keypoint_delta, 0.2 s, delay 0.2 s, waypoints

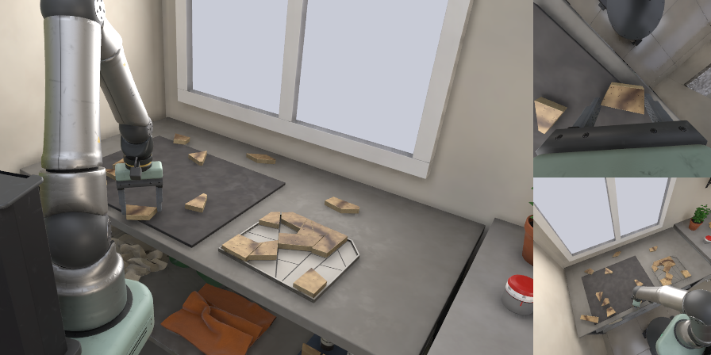R -281 654 1046, 0 100 0, -97 0 -26, 77. Base. Camera 685, 3 46 89, 100 -6 0

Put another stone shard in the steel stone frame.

R520460498483500511513498487 B500500500
